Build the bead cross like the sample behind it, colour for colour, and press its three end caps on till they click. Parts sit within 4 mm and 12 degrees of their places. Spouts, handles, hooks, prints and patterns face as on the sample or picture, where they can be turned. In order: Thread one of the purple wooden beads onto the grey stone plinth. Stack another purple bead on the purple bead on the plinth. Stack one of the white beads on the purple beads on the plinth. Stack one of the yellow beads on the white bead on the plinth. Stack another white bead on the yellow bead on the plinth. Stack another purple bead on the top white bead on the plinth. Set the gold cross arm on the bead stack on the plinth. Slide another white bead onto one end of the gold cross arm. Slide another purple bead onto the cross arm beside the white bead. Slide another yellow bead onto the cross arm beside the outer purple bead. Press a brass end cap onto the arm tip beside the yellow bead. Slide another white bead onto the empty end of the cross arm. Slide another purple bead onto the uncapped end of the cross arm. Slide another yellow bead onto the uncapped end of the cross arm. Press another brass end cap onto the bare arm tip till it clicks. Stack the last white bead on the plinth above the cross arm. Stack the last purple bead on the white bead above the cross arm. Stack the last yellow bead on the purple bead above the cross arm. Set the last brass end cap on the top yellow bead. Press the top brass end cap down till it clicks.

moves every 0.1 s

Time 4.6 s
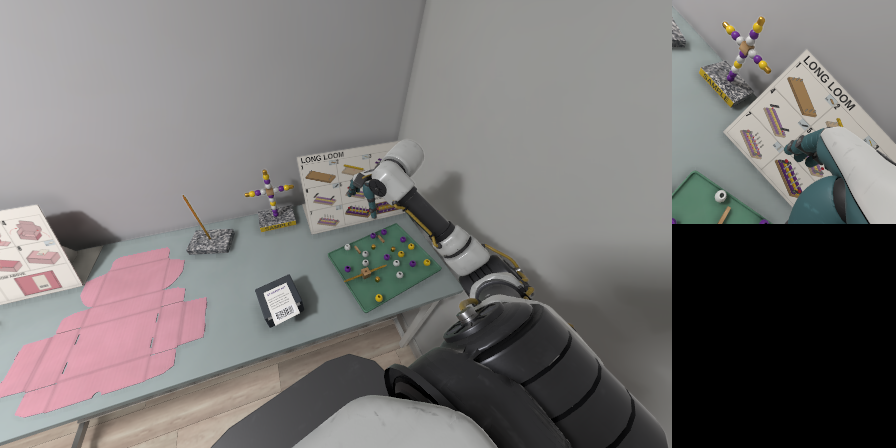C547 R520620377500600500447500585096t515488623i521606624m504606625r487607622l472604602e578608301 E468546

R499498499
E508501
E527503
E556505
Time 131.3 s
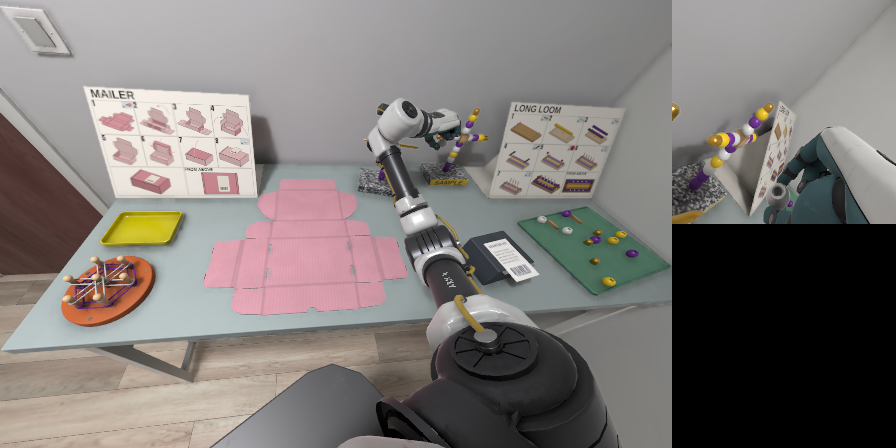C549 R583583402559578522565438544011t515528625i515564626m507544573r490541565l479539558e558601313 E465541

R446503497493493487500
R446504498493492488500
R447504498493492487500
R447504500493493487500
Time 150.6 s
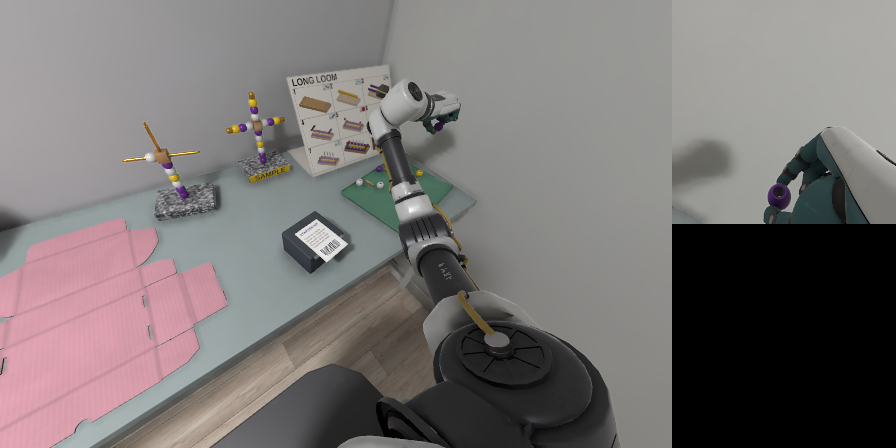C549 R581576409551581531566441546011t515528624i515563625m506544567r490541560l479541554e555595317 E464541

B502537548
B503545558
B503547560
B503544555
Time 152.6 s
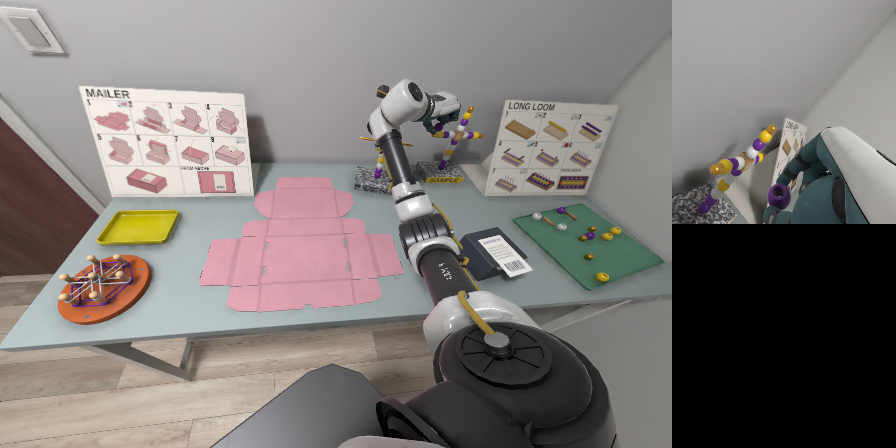C549 R582575410551580531566441546011t515527624i515563625m506544568r490542561l478540555e555595317 E464541

hold
hold
hold
hold
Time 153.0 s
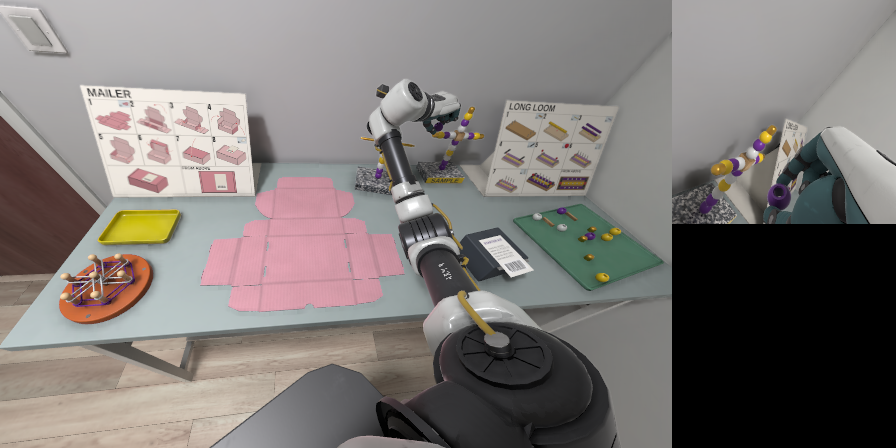C549 R582575410551580531566440546011t515527624i515563625m506544568r490542561l478540555e555595318 E465541

R499498498
R497498497
R490499491499499497500
R481502484497498494500
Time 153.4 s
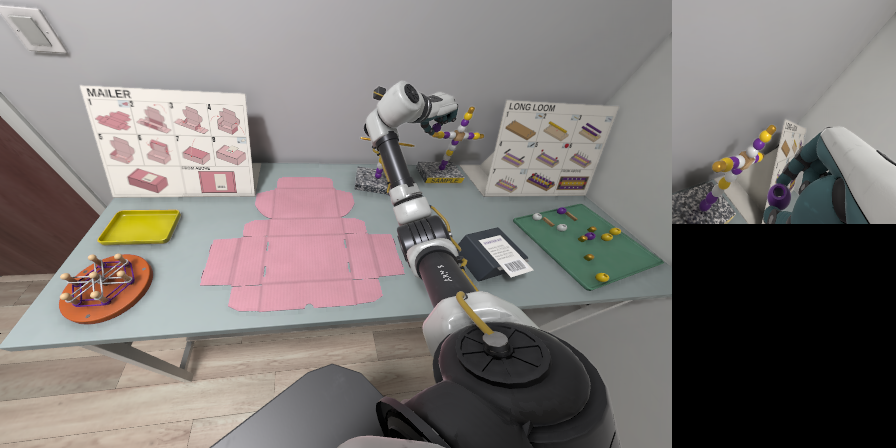C549 R579576408553579530563439548011t515527624i515563625m506544568r490542561l478540555e555596317 E465541

R468506479495496490500
R456508479494495487500
R449510484493495486500
R445511490492495486500
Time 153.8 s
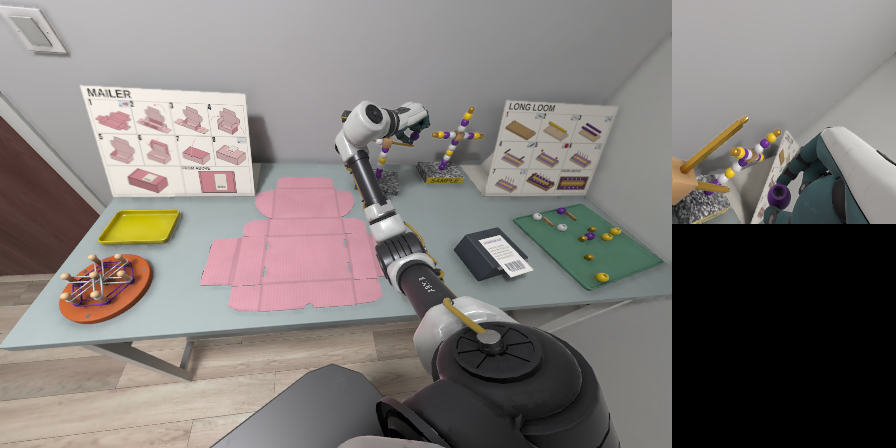C549 R563579401564572528550434556011t515527624i515563625m506544568r490542561l478540555e545606312 E465541

R445511498492495486500
R446511504493495486500
R447511511493495486500
R448511516493495486500
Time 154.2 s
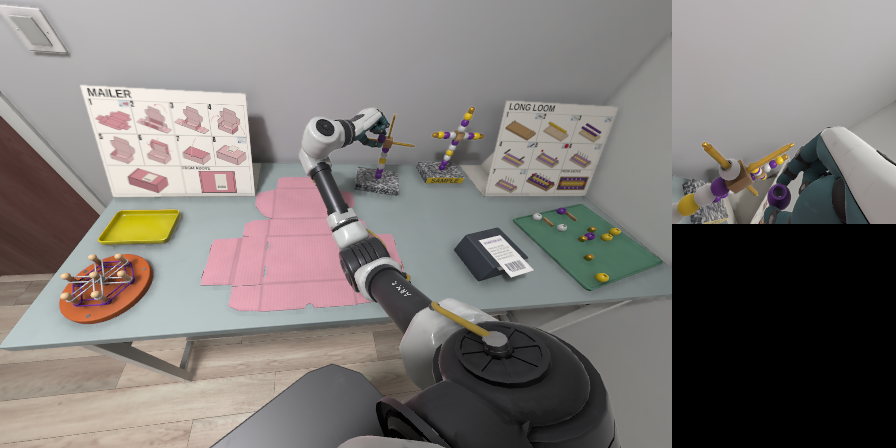C549 R540584402576560525531432567011t515527624i515563625m506544568r490542561l478540555e525608309 E465541

R453511523493494487500
R460510527494494488500
R472506524495496490500
R484503518497497494500
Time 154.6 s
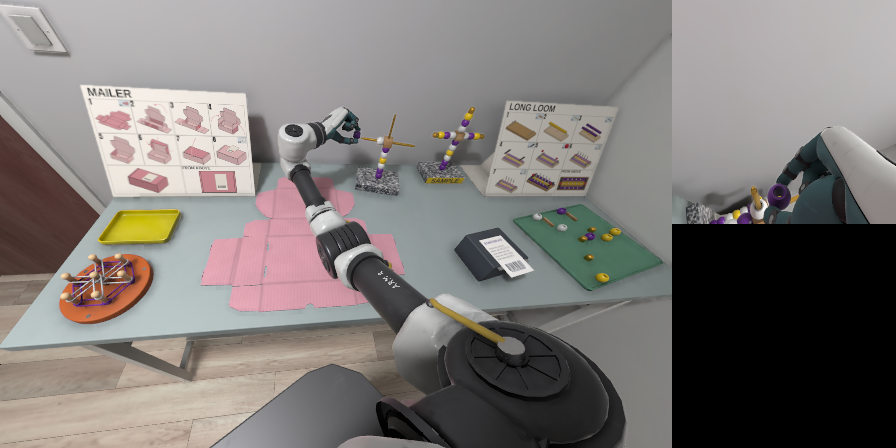C549 R523588413584547525514435575011t515527624i515563625m506544568r490542561l478540555e513599312 E465541

R494500509499498497500
R499499502
hold
hold
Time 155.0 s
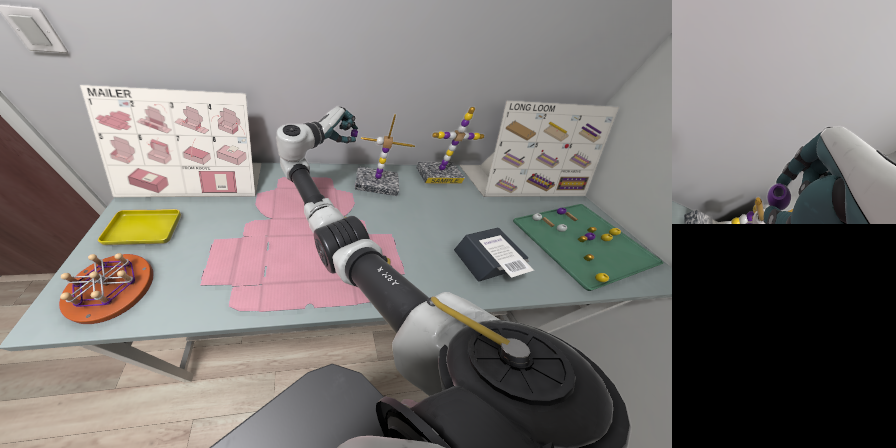C549 R521589416585545526510436576011t515527624i515563625m506544568r490542561l478540555e511597313 E465541

hold
hold
hold
hold
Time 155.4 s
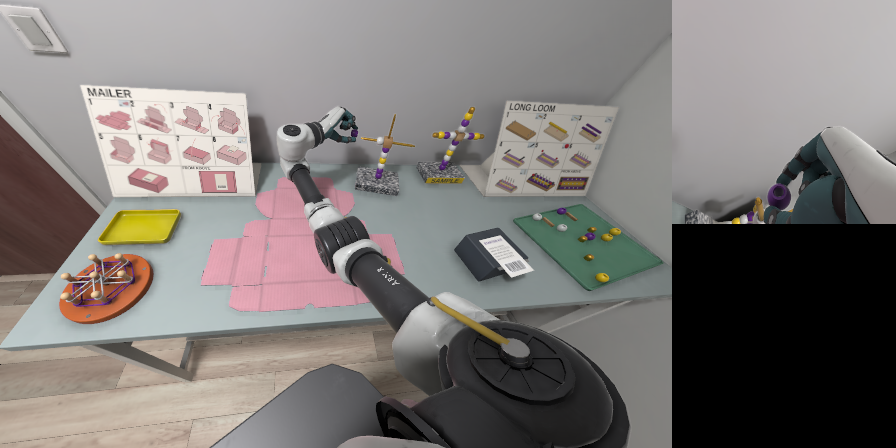C549 R521589416585545527511436576011t515527624i515563625m506544568r490542561l478540555e512597313 E465541

hold
R503505504
R505511509
R509510508
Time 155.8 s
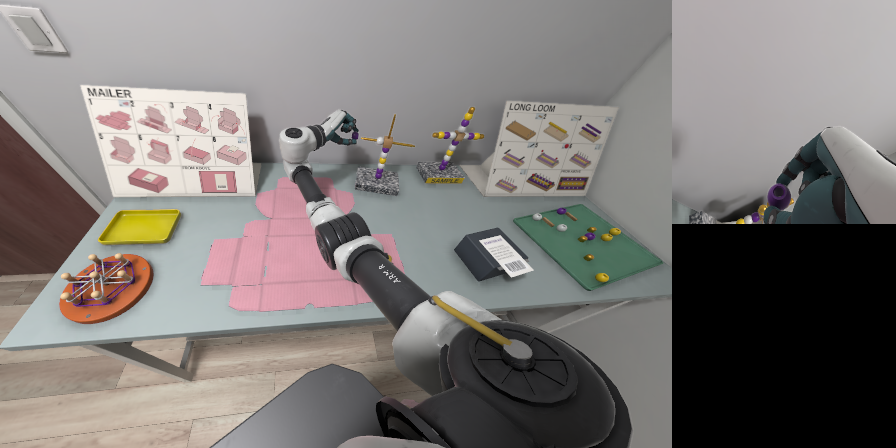C549 R523593419585545526511436576011t515527624i515563625m506544568r490542561l478540555e512595314 E465541

R511505504
R513502500
R514499497
R519497495
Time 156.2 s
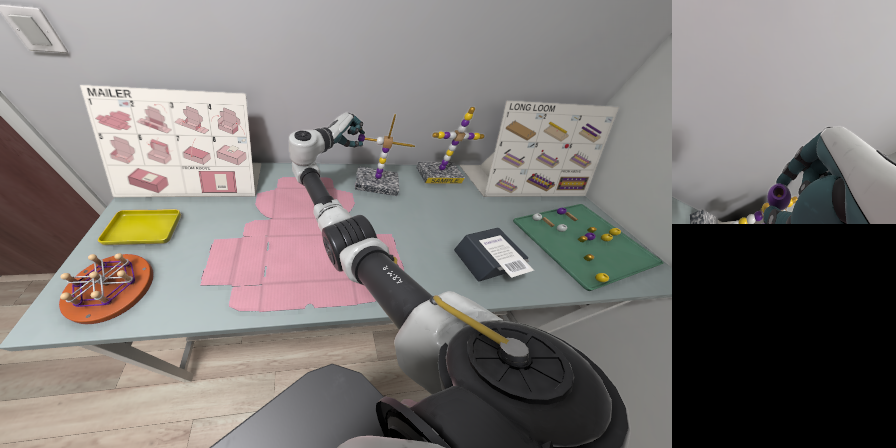C549 R529594419585545526511436576011t515527624i515563625m506544568r490542561l478540555e515597315 E465541

R523498494
R522498495
R518498496
R510497497
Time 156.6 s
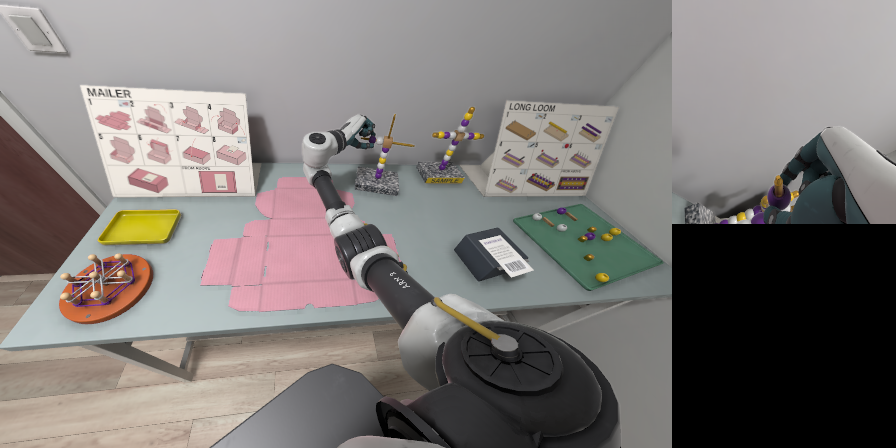C549 R537594418585545527511436576011t515527624i515563625m506544568r490542561l478540555e522602313 E465541

hold
hold
hold
hold
Rt500502500i500498500
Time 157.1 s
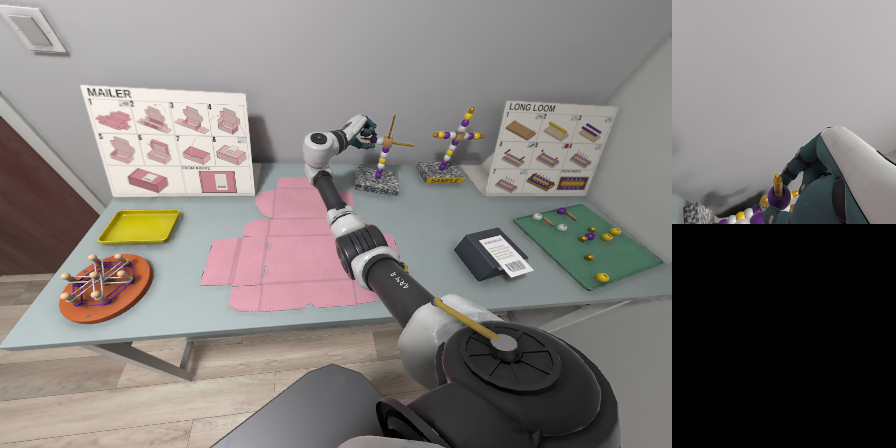C549 R538594418585545527511436576011t515527624i515563625m506544568r490542561l478540555e523602313 E465541

Rt501500500i500499500
Rt500498500i500502500
Rt500496500i500504500
Rt500493500i500509500m500500502r500500501l500500501
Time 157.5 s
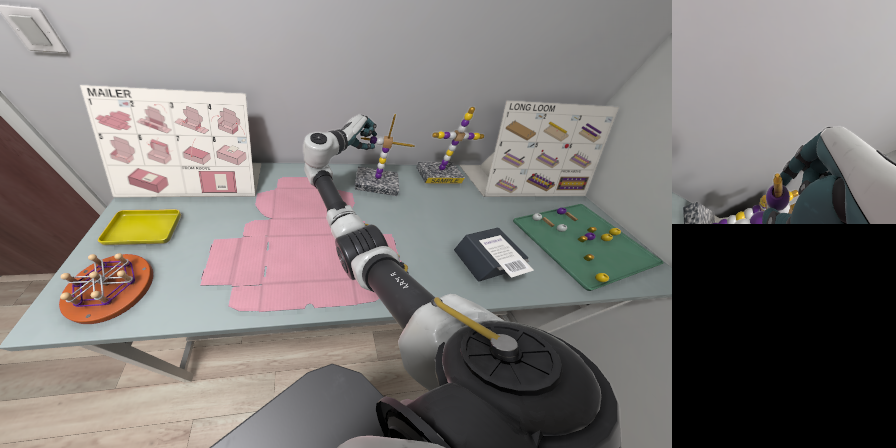C549 R537594418585545526511436576014t516525625i515565625m506544568r490542561l478540555e523602313 E465541

Rt500495500r500499503l500500502
Rm500500502r500498503
Rm500500502r500499503l500500502
Rm500500504r500500502
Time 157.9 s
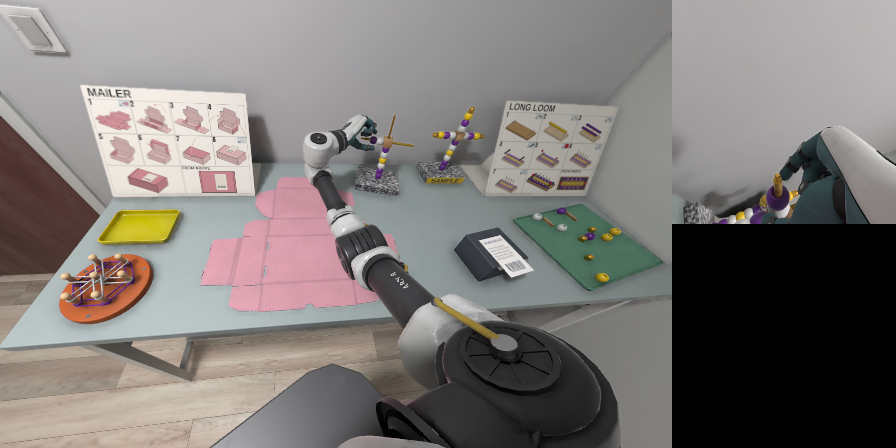C549 R537594418585545526511436576022t515521624i515572625m506544570r490540564l478540557e523602313 E465541

Rr500500502l500500501
R498494495l501500501
R494486489r500500501
R488481483500500503500m500500501
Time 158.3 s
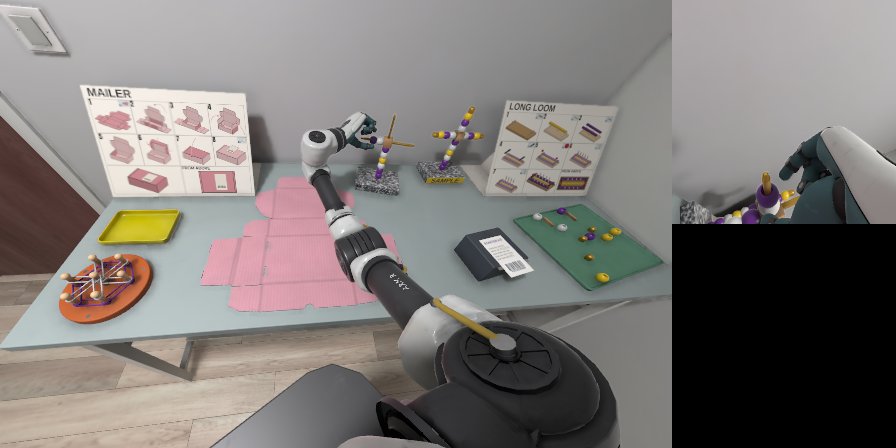C549 R536591415585546527511436576023t515520624i515573625m506544574r490540566l479540558e522603312 E465541

R484481480500501507500l500499501
R482485479500501511500
R480491480500501516500
R479496480499500518500
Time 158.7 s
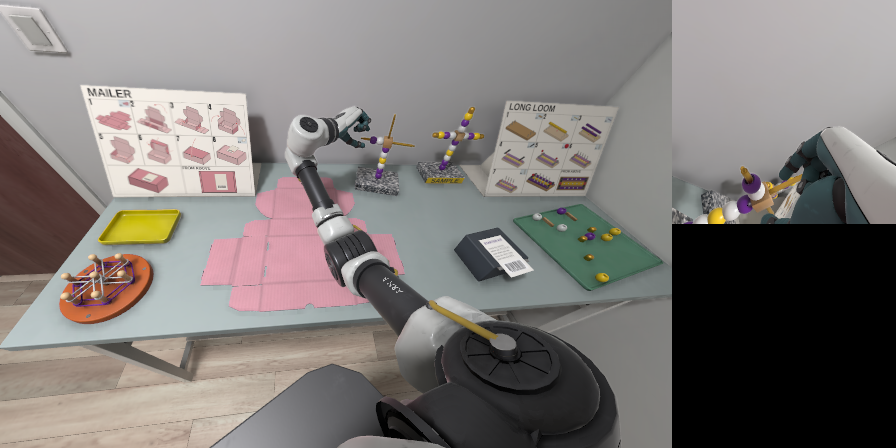C549 R527587407575561526524439576023t515520624i515573625m506544574r490540566l478539559e517604310 E465541

R480498481498499518500
R482498484498499516500
R487498488498500511500
R492498492499500506500
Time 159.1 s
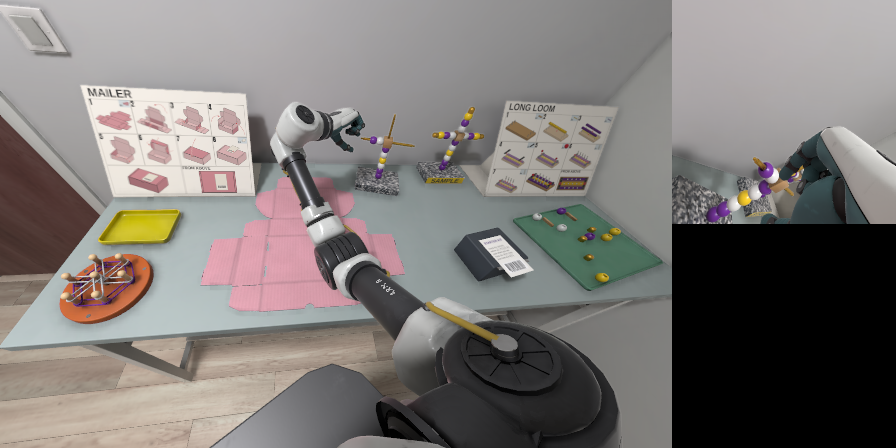C549 R520588402561575525534447578023t515520624i515573625m506544574r490540566l478539559e512604309 E465541

hold
R500498498500500501500
hold
hold
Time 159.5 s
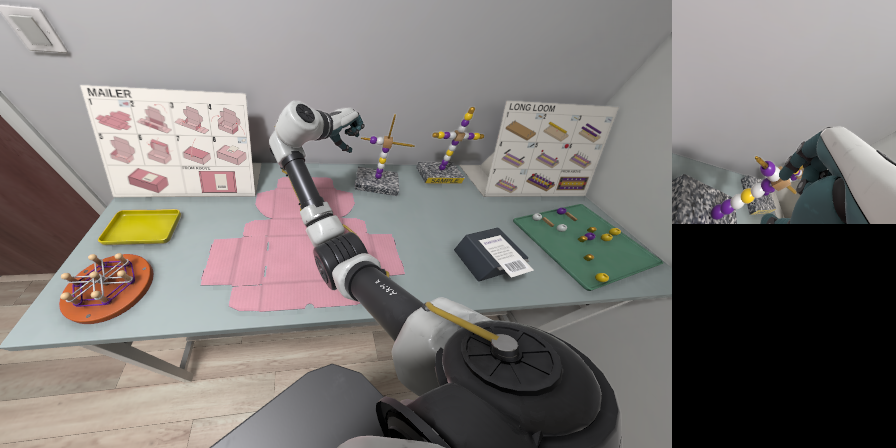C549 R520588401559577525535448578023t515520624i515573625m506544574r490540566l478539559e512604308 E465541

B500500498
B500499490
B500497478
B500495467
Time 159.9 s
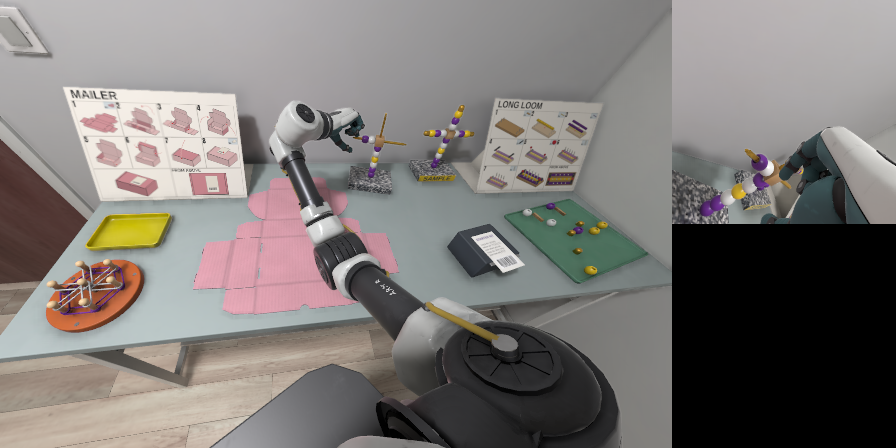C548 R520588401559577525535448578023t515520624i515573625m506544574r490540566l478539559e511604308 E465541

B500494457
B500493447
B500491439
B499490432
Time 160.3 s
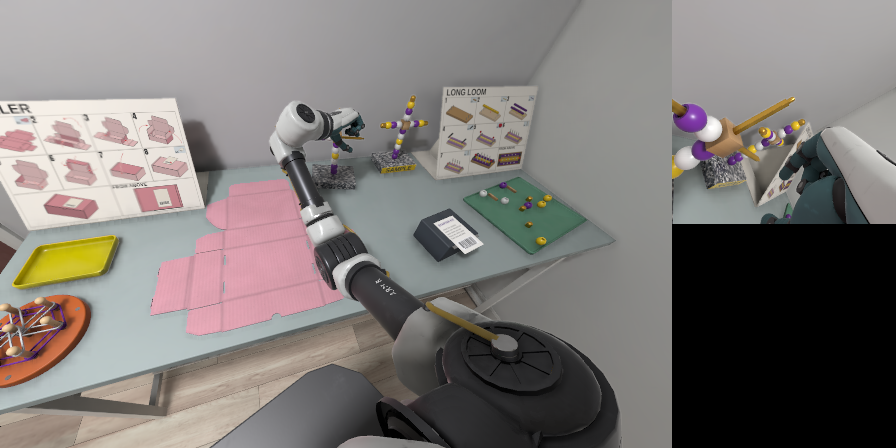C548 R520588401559577525535448578023t515520624i515573625m506544574r490540566l478539559e509604308 E465541

B499490426
B499490424
B500490422
B500489422
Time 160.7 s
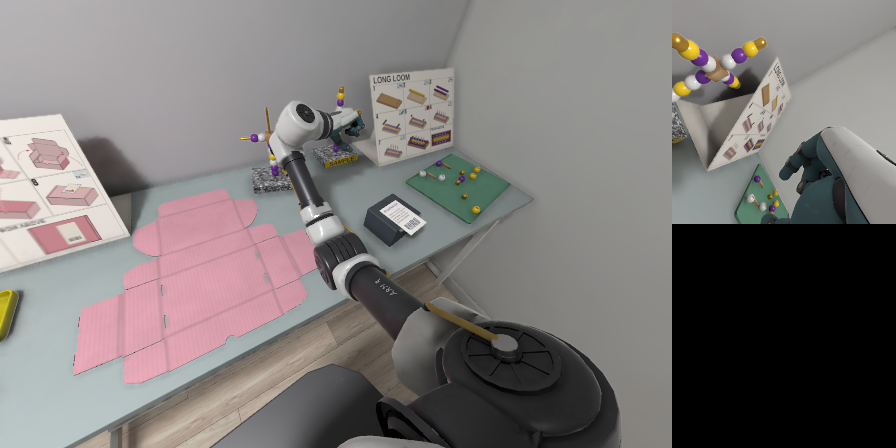C549 R520588401559577525535448578023t515520624i515573625m506544574r490540566l478539559e512604308 E465541

B499489424
B499490427
B499491432
B500492439
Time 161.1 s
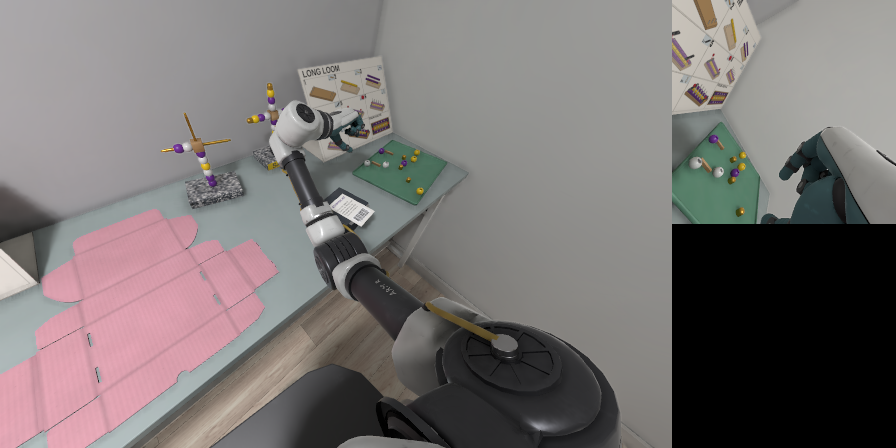C549 R520588401559577525535448578023t515520624i515573625m506544574r490540566l478539559e509604308 E465541

B500493447
B500494456
B500495466
B500497478
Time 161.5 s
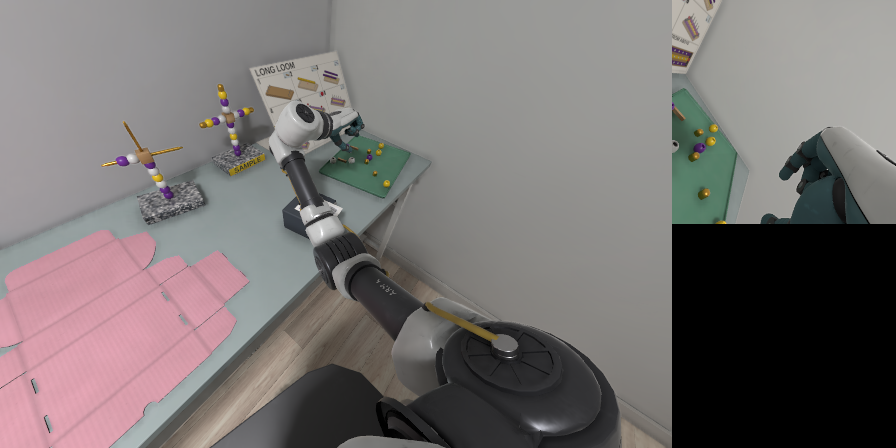C549 R520588401559577525535448578023t515520624i515573625m506544574r490540566l478539559e512604308 E465541

B500499490
hold
hold
hold
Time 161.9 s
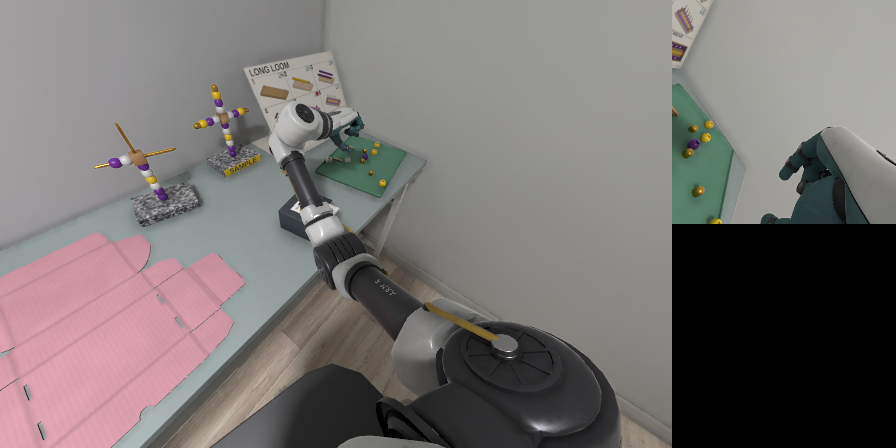C549 R520588401559577525535448578023t515520624i515573625m506544574r490540566l478539559e512604308 E465541

hold
R505502500500499504500
R509505501500499507500
R515509502501498511500
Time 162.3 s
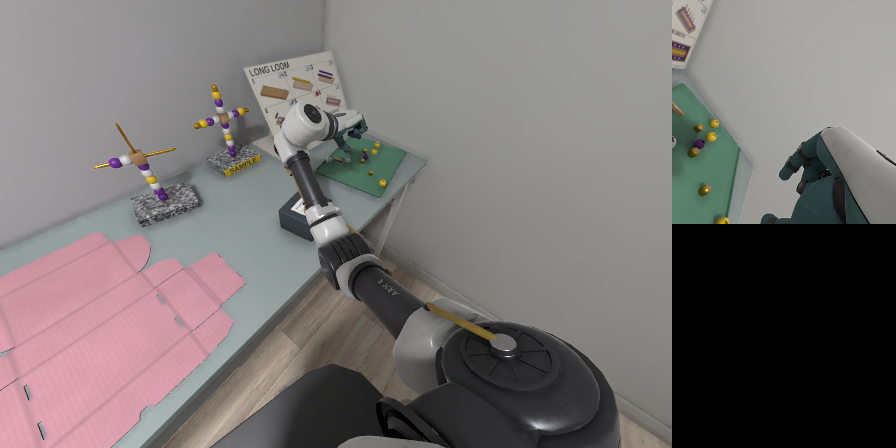C549 R522589402555580525537450578023t515520624i515573625m506544574r490540566l478539559e514605309 E465541

R519512503501497515500
R522513504501497517500
R523513505501497517500
R523514505500496517500
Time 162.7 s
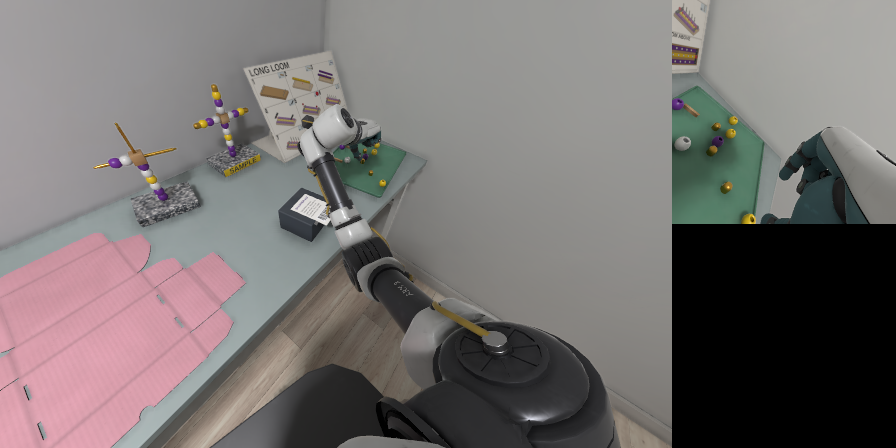C549 R531597405530591528545460580023t515520624i515573625m506544574r490540566l478539559e527608310 E465541

R523515505500496518500
R522515505501497518500
R522515505501497517500
R522516504501496517500
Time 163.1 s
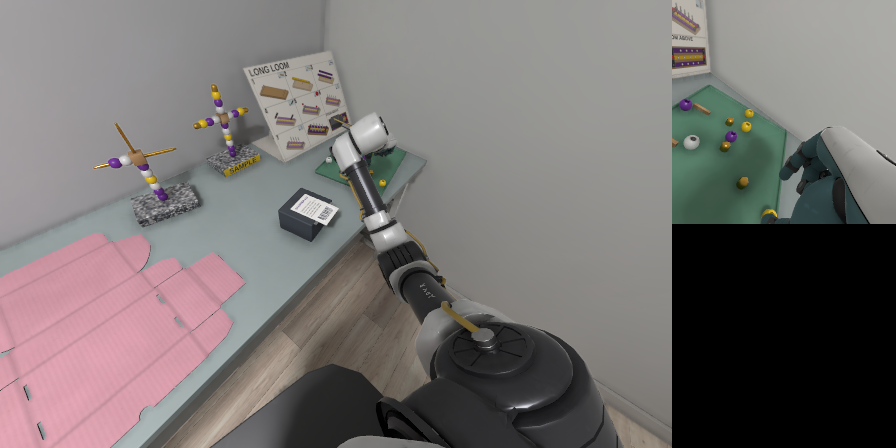C549 R540605407504595530550472582023t515520624i515573625m506544574r490540566l478539559e547610309 E465541

R521516504501496518500
R521517504500497518500
R521518505500497518500
R520519504501496518500
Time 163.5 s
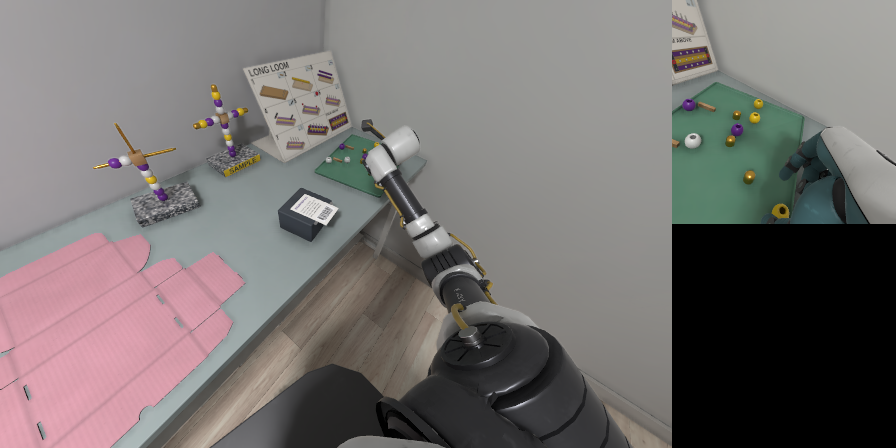C549 R547612410481593530551484584023t515520624i515573625m506544574r490540566l478539559e570606305 E465541

R519519504501496518500
R518520504500497518500
R516521503500497516500
R512522502501498513500
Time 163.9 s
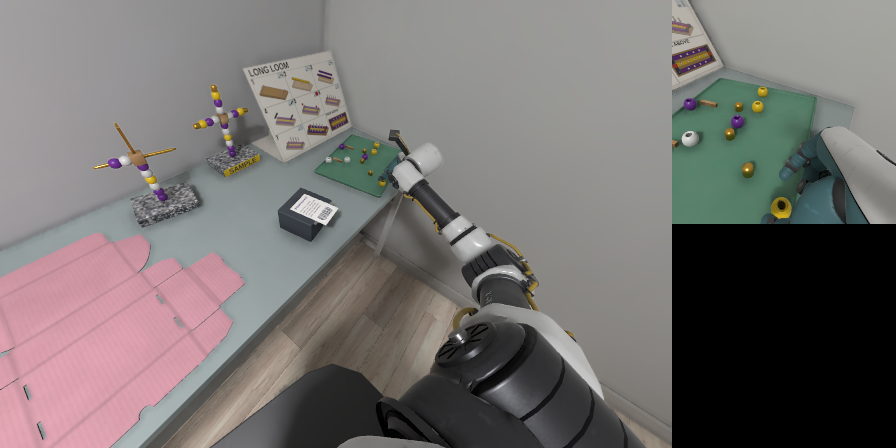C549 R553622412456585529550497587023t515520624i515573625m506544574r490540566l478539559e587597300 E465541

R509523500501499509500
R504521499501499505500
R501518499
R499509499
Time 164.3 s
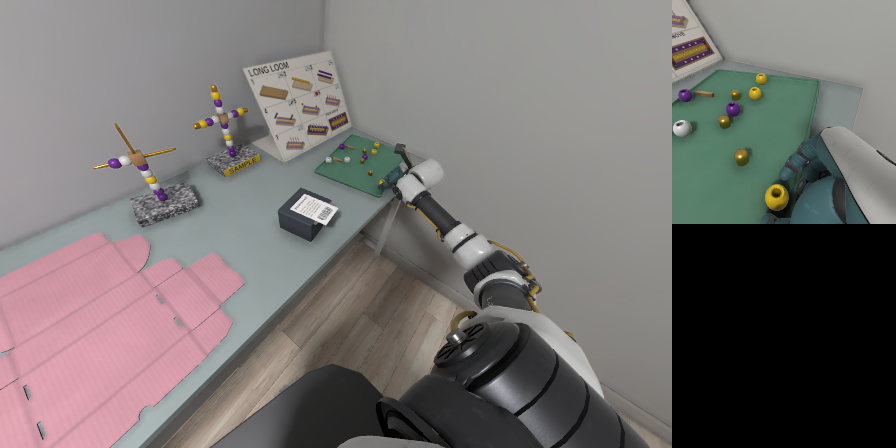C549 R555631413448580529548500588023t515520624i515573625m506544574r490540566l478539559e588599297 E465541

hold
R500498498
hold
Rt500505500i500495500
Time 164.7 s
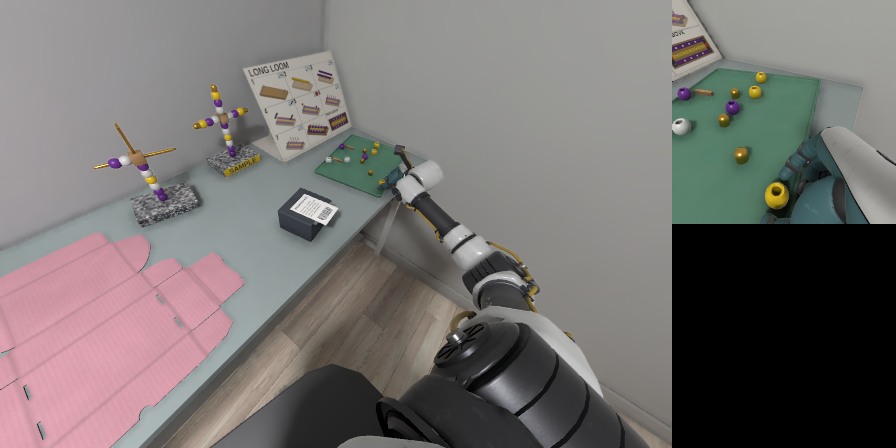C549 R555632413448580529548500587023t516520625i515573625m506544574r490540566l478539559e588599297 E465541

hold
Rt499505500
Rt499505500i499495500
Rt499502500i499498500
